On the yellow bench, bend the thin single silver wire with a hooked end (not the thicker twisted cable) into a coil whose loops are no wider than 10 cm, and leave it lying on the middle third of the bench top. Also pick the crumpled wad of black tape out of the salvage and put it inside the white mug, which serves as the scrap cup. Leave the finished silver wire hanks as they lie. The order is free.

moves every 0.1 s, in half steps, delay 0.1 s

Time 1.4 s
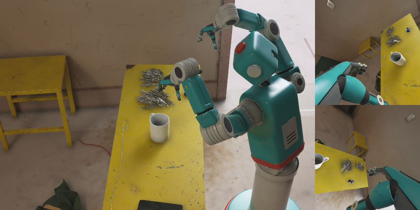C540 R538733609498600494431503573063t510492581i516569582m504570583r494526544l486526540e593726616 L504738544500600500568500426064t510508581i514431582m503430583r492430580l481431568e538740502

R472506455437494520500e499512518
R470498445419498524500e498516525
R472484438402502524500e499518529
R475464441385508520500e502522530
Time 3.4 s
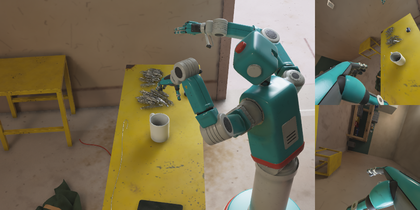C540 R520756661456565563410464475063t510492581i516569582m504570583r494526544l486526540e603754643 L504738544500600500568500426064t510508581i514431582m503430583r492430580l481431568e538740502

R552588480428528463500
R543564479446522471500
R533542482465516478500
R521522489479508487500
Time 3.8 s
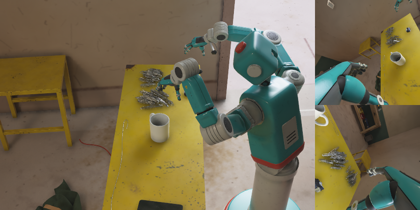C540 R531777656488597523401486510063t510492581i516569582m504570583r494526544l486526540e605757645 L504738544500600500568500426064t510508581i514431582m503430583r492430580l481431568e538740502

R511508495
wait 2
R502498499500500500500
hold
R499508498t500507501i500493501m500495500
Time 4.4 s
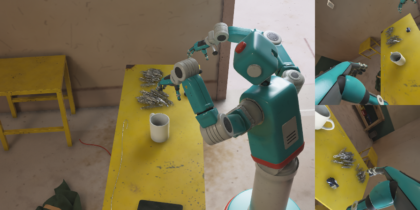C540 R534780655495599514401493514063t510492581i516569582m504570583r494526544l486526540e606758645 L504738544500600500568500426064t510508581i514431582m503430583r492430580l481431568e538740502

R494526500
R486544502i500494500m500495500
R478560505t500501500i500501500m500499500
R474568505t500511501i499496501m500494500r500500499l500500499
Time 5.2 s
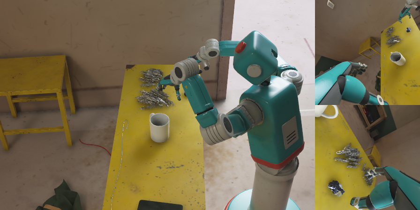C540 R526801656495599514401493514043t510506583i516559583m504560583r494527543l486526539e599767644 L504738544500600500568500426064t510508581i514431582m503430583r492430580l481431568e538740502

R497514499
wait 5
R504498498
hold
hold
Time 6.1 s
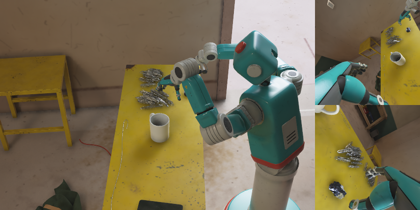C540 R525804656495599515401493514051t510500582i515562583m504562583r494526544l486526539e598770644 L504738544500600500568500426064t510508581i514431582m503430583r492430580l481431568e538740502

R504506498
R504518500
R504530500e493510499
R504538500500498500500
R504544498
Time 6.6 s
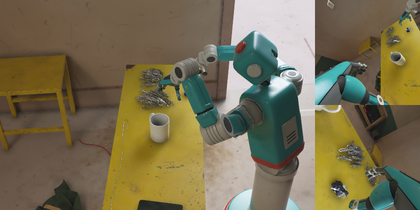C540 R525808656495599515401493514051t510500582i515562583m504562583r494526544l486526539e598771644 L504738544500600500568500426064t510508581i514431582m503430583r492430580l481431568e538740502

R504552498500496500500
R503556501
R503556501
R503550501
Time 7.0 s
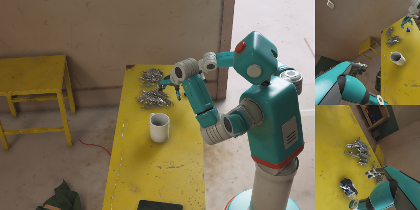C540 R525818657495599515401493512051t510500582i515562583m504562583r494526544l486526539e597776643 L504738544500600500568500426064t510508581i514431582m503430583r492430580l481431568e538740502

R503542503500498500500
R502532504
R501524502
R502512499
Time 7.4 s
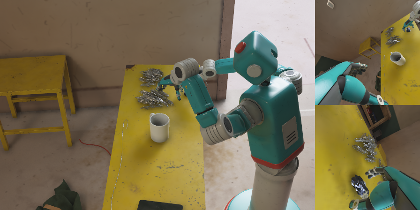C540 R525828658495599515401493511051t510500582i515562583m504562583r494526544l486526539e595781641 L504738544500600500568500426064t510508581i514431582m503430583r492430580l481431568e538740502

hold
hold
Rt500506500i500494500m500494500
Rt500512500i500488500m500488500
Rt500512500i500488500m500488500
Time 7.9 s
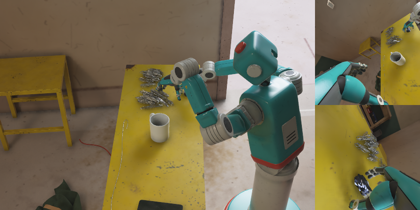C540 R525830658495599515401493511049t510501582i515561583m504561583r494526544l486526539e595782641 L504738544500600500568500426064t510508581i514431582m503430583r492430580l481431568e539740502

Rt500503500i500499500m500499500
Rt500509499i500496500m500496499r500500498l500500499
Rt500500499i500499500m500499500r500500499l500500501
Rt500506499i500495499m500494499l501500500
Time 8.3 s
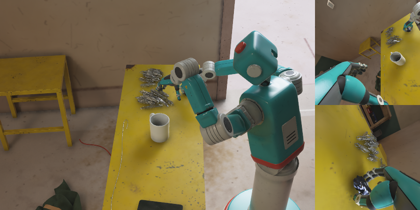C540 R525830658495599515401493511031t510511582i515552583m504552583r494526544l486526539e595782641 L504738544500600500568500426064t510508581i514431582m503430583r492430580l481431568e538740502

Rt501506499i500495499m500495499r500500498l501501499
Rt501508499i500495499m500495499l501500498
Ri500496500m500496499
Rt500504500i500496500m500496500r500500498l500500498
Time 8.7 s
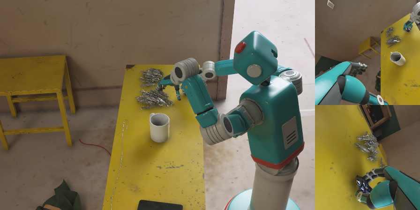C540 R525830658495599515401493511019t510518581i515546582m504546582r494526541l486526538e595782641 L504738544500600500568500426064t510508581i514431582m503430583r492430580l481431568e538740502

Rt500502500i500497500m500498500
Rt500501500
Rt499500500i500499500r500501500
R505490496t500499500m500499500l500500501
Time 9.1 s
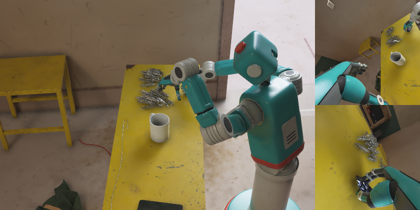C540 R525830658495599515401493511017t510518582i516545582m504545582r494526540l486526536e595782641 L504738544500600500568500426064t510508581i514431582m503430583r492430580l481431568e538740502

R505470491t500499500i499500500m500500501r500500501
R507448486i500499500m500499500r500500502
R510430483t500499500i500502500m500502500l500500501e513460514
R510416476t500498500i500503500m500503500r500500503l500500503
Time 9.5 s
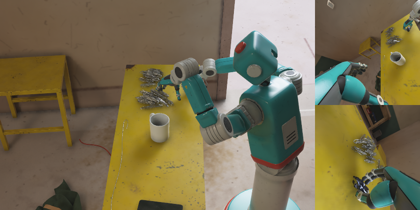C540 R525824657495599515401493511018t510516582i515545582m504545583r494527541l486526537e597779642 L504738544500600500568500426064t510508581i514431582m503430583r492430580l481431568e539740502

R506410469i500503500r500500501
R503438477r500500502
hold
hold
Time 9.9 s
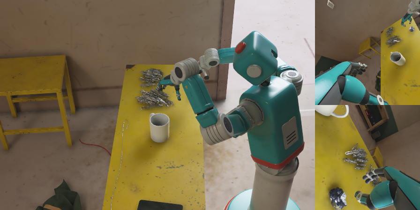C540 R526808652495599515401493511023t510515582i515548583m504547583r494527543l486526540e599771644 L504738544500600500568500427064t510508581i514431582m503430583r492430580l481431568e539740502

hold
R504498498t500498501i500502501m500499500
Rt500493501i499508501m499492495
Rt500487500i498515499m499484483
Rt500483498i496517497m500484474
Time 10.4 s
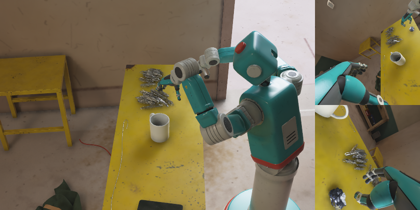C540 R526808651495599514401493511026t510512582i515550583m504545582r494527544l486526540e599771644 L504738544500600500568500426064t510508581i514431582m503430583r492430580l481431568e539740502

Rt500483497i496514497m501489475
Rt500490498i496508498m501496485
Rt500495499i498504499
Rt500498499m500500496
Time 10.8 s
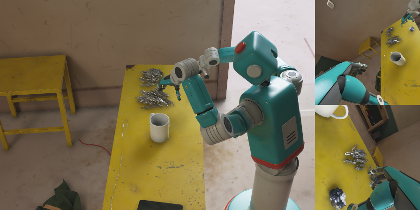C540 R526808651495599514401493511044t510494580i511568581m504529553r494527544l486526540e599771644 L504738544500600500568500426064t510508581i514431582m503430583r492430580l481431568e539740502

Rt500500499i500499499
R504504500t500504496i500495496
R506514504496502500500i500496497m500500499
R509524507492504497500t500504496i500496496
R512532508490504498500t500505496i500496496
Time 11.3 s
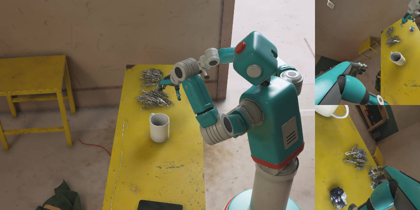C540 R526809652495599513401494512041t510496577i510565578m504529550r494527544l486526540e599771645 L504738544500600500568500426064t510508581i514431582m503430583r492430580l481431568e539740502

R513538510488504497500t500505496i500495496
R516546513485504495500t500505500i500496500m500500499r500500499l500500499
R514550513488504497500t500500499i500500499r499500500
R513552510490504498500t500500499i500500499m499500500
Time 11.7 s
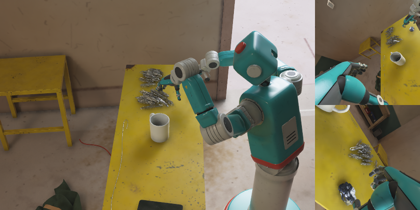C540 R529817654499600505401498515033t510501573i510560574m504529549r494527544l486526540e600776644 L504738544500600500568500426064t510508581i514431582m503430583r492430580l481431568e539740502

R508548503t499500498m500500501
R504542500t500501499
R502534499
R502526499
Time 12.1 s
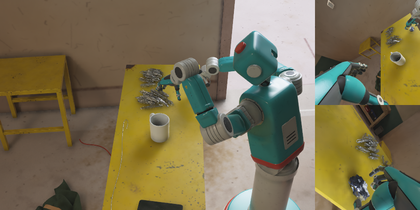C540 R530828655500600500401500517032t510502572i510560573m504529549r493527544l486526539e599781643 L504738544500600500568500426064t510508581i514431582m503430583r492430580l481431568e539740502

R504514498
R503504497
hold
hold
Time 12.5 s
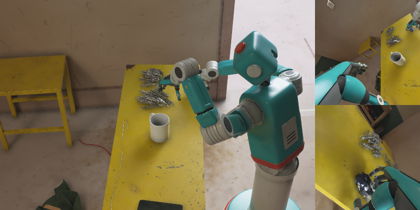C540 R530832655500600500401500517032t510502572i510560573m504529549r493527544l486526539e599783642 L504738544500600500568500426064t510508581i514431582m503430583r492430580l481431568e539740502

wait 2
R504500498
hold
R502502499
hold
R504500498
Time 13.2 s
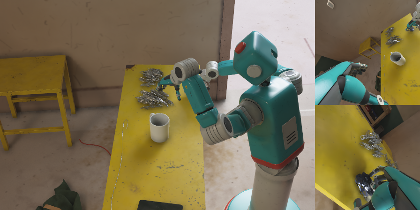C540 R530832656500600500401500517032t510502572i510560573m504529549r493527544l486526539e598783642 L504738544500600500568500426064t510508581i514431582m503430583r492430580l481431568e539740502

R504500498
hold
hold
hold
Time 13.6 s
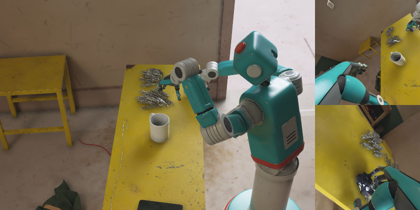C540 R530833656500600500401500517032t510502572i510560573m504529549r493527544l486526539e598784642 L504738544500600500568500426064t510508581i514431582m503430583r492430580l481431568e539740502

hold
R504500498
hold
R504502498
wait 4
R503502497
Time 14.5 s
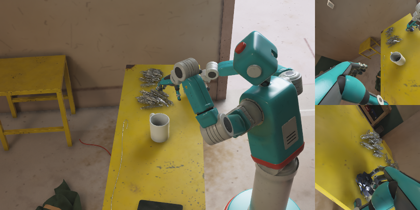C540 R530833656500600501401500517032t510502572i510560573m504529549r493527544l486526539e598784642 L504738544500600500568500426064t510508581i514431582m503430583r492430580l481431568e538740502

hold
hold
hold
Rt500504500i500495500
hold
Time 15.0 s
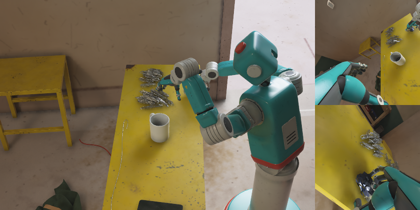C540 R530833656500600501401499517032t510502572i510560573m504529549r493527544l486526539e598784642 L504738544500600500568500426064t510508581i514431582m503430583r492430580l481431568e538740502

R504500498t500505500i500495500
Rt500505500i500495500
Ri500495500
Rt500503500i500495500
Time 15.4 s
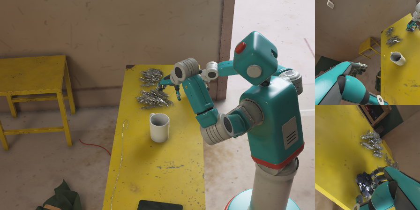C540 R530833656500600500401500517023t510508572i510553573m504529549r493527544l486526539e598784642 L504738544500600500568500426064t510508581i514431582m503430583r492430580l481431568e538740502

Rt500502500i500499500
Rt500502500i500501500
Ri500501500
Rt500500499i501496499m499500500
Rt500503499i501491498m500500498r500500498l500500499
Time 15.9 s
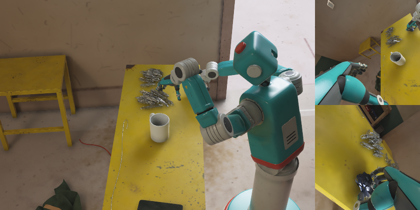C540 R530833656500600500401500517019t510511572i510553573m504529549r493527544l486526539e598784642 L504738544500600500568500427064t510508581i514431582m503430583r492430580l481431568e539740502

Rl500500498
Rt501505500i501493499m500500498l501500498
Rt501506499m500500498r500500498
R504500498m500500498l501500498
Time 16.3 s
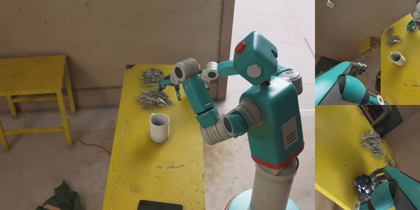C540 R530833656500600500401500517017t510511572i511548572m504529546r493527542l486526537e598784642 L504738544500600500568500427064t510508581i514431582m503430583r492430580l481431568e539740502

Rm500500498r500500498
Rm500500498
hold
hold
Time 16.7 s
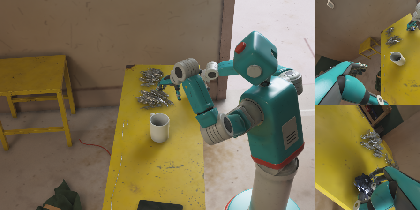C540 R530833656500600500401500517016t510512572i511547573m504529544r493526540l486526535e598784642 L504738544500600500568500426064t510508581i514431582m503430583r492430580l481431568e539740502

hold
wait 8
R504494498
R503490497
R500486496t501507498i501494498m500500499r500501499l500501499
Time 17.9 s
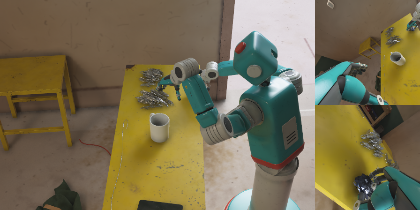C540 R530833656500600500401500517016t510512572i511547573m504529543r493526540l486526535e598784642 L504738544500600500568500426064t510508581i514431582m503430583r492430580l481431568e538740502

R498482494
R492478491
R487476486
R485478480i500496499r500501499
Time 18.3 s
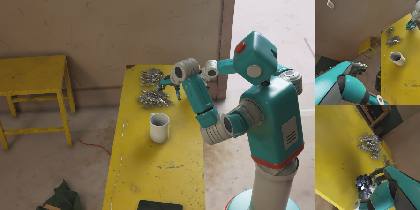C540 R529829655500600501401500517012t511515571i512544572m504529542r493527539l486527535e598782642 L504738544500600500568500426064t510508581i514431582m503430583r492430580l481431568e539740502

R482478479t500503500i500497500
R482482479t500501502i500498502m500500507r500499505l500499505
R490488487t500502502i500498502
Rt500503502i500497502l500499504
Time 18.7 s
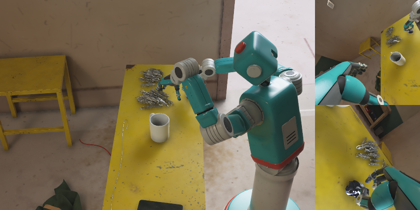C540 R525825651500600500401500517004t511520571i512539571m504529544r493528539l486527535e595780641 L504738544500600500568500426064t510508581i514431582m503430583r492430580l481431568e539740502

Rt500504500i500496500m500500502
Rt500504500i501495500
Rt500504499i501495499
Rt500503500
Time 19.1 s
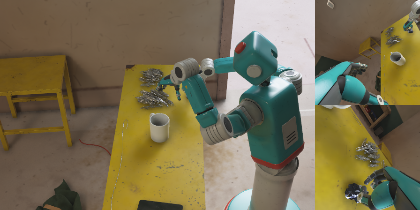C540 R524825650500600500401500517000t511523572i512536573m504529549r493526543l486526539e595780641 L504738544500600500568500426064t510508581i514431582m503430583r492430580l481431568e539740502

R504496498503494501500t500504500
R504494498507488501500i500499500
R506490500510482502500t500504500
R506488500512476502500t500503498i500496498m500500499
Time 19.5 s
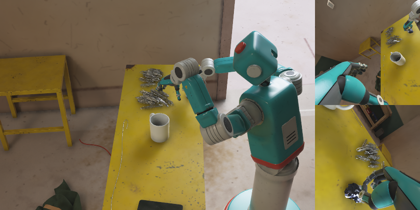C540 R525824650499600504401499511000t511526573i513534573m504529549r493526543l486526539e595780642 L504738544500600500568500426064t510508581i514431582m503430583r492430580l481431568e539740502

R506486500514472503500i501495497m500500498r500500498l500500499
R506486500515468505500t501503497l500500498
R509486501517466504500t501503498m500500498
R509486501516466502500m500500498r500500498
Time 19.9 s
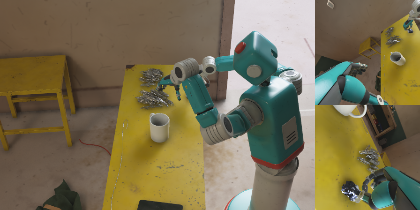C540 R525822651496599512400497493000t511526572i514532573m504529548r493526542l486526538e597779642 L504738544500600500568500426064t510508581i514431582m503430583r492430580l481431568e539740502

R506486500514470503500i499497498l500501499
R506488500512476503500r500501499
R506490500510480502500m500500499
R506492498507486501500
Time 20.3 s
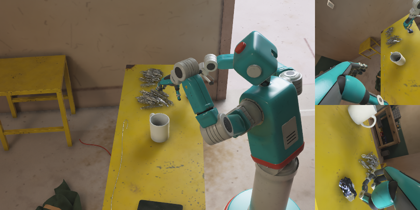C540 R526819651490597521404497471000t511526572i513532573m504529546r493527540l485527537e598779643 L504738544500600500568500426064t510508581i514431582m503430583r492430580l481431568e539740502

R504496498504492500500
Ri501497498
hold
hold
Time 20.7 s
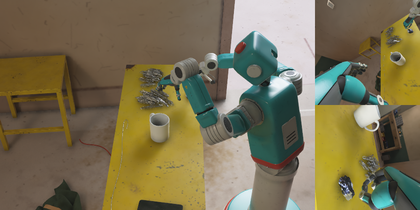C540 R526819652488596524407497464000t511526572i513532573m504529545r493527540l485527537e599779643 L504738544500600500568500426064t510508581i514431582m503430583r492430580l481431568e539740502

Rt501503499i500498499
Rt500500502i499502503m500500503
Rt500490508i499515510m499502517
Rt498476511i501529511m499515532r500500501
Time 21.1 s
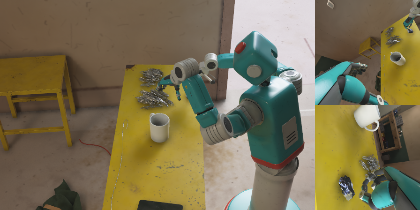C540 R526819652488596524407497464000t511526573i513534575m504528547r493527540l485527537e599779643 L504738544500600500568500426064t510508581i514431582m503430583r492430580l481431568e539740502

Rt499471507i503531506m500537533l501499502
Rt500475502i503524499m501536521
Rt500486498i502511497m501527507r500500501
Rm501513500r500500501l500500501
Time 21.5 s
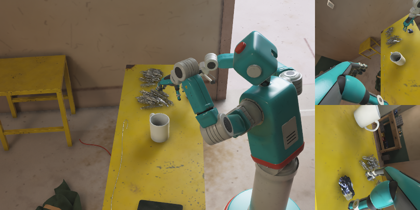C540 R526819652488596524407497464057t510496582i515566583m504561583r493527541l486526538e599779643 L504738544500600500568500426064t510508581i514431582m503430583r492430580l481431568e539740502

Rt500497499i500502499r500500501l500500501
R504500498t500506501i500497500m500496500r500499502
R504508498497504499500t500507501m500495500
R506518500495508498500i500499500m500495500
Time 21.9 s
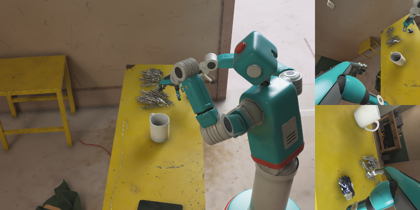C540 R526819651489597523406498465057t510497582i515563584m504565583r494526543l486526539e599779643 L504738544500600500568500426064t510508581i514431582m503430583r492430580l481431568e539740502

R506526500493510499500i500501499m500497500
R504532500493510499500i500502499
R503536501i500503499
R502534504497504499500t500504500i500505499m500498500
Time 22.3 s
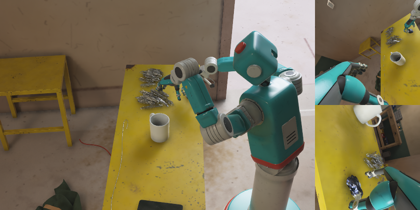C540 R527825652491598520404497471052t510500582i515562584m504563583r494526544l486526539e598781643 L504738544500600500568500426064t510508581i514431582m503430583r492430580l481431568e539740502

R502528504t500510501i500503500m500496500r500500498l500500498
R503520501t500499500i501502499m500499500r500501500l501500500
R502510499i500499499m500501500l500500501
Ri500498499r500500501l500500501
